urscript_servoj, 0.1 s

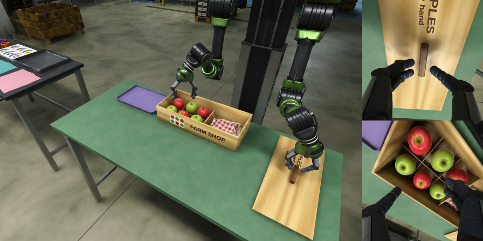R joints -7 -3 138 -30 -98 -142, 446 -232 154, 13 2 -99, -72 69 -8, 88, tips 0 -53 145, 12 52 147, -12 52 147. L joints 11 17 99 -41 -103 -114, 543 377 73, 0 0 -100, -1 100 0, 31, tips 0 23 144, 12 -24 145, -12 -25 145. Torso joints 638. Base. Camera 1253 265 772, -65 -41 -64, -54 84 0
servoj([-0.1175, -0.0543, 2.4166, -0.5201, -1.7136, -2.4778]) # right
rq_move(77) # right
set_thumb([0.000, -0.053, 0.145]) # right
set_index([0.012, 0.052, 0.147]) # right
set_middle([-0.012, 0.052, 0.147]) # right
servoj([0.1835, 0.2937, 1.7287, -0.7076, -1.8056, -1.9974]) # left
rq_move(193) # left
set_thumb([0.000, 0.023, 0.144]) # left
set_index([0.012, -0.024, 0.145]) # left
set_middle([-0.012, -0.025, 0.145]) # left
set_torso([0.638])
set_base([0.000, 0.000, 0.0000])

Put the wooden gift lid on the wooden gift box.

servoj([0.0389, -0.0619, 2.4217, -0.4530, -1.6630, -2.5344]) # right
rq_move(76) # right
set_thumb([0.000, -0.054, 0.145]) # right
set_index([0.012, 0.051, 0.147]) # right
servoj([0.1817, 0.2766, 1.6943, -0.7010, -1.7664, -1.9612]) # left
rq_move(203) # left
set_thumb([0.000, 0.022, 0.143]) # left
set_index([0.012, -0.022, 0.146]) # left
set_middle([-0.012, -0.022, 0.145]) # left
set_base([0.000, 0.000, 0.0001])
